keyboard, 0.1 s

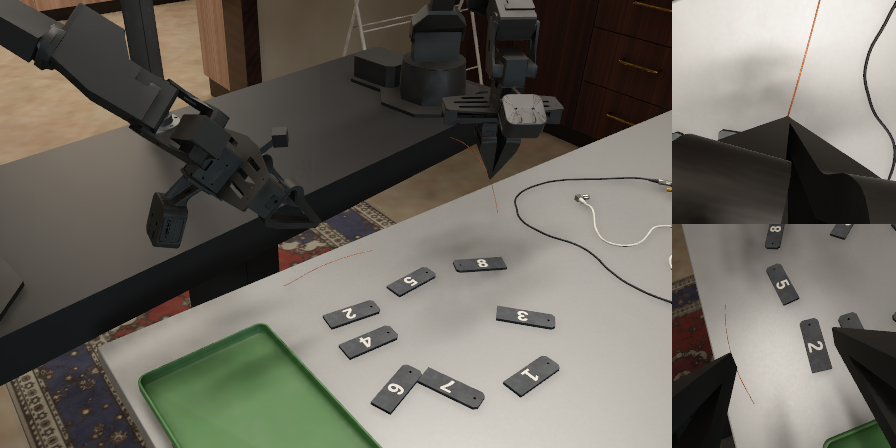R -41 387 624, 64 73 26, 43 -6 -90, 54. L 215 428 794, 0 100 0, 100 0 2, 0. Camera 535, 0 54 84, 100 0 0

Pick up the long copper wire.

L> a1 f1 w13 e10
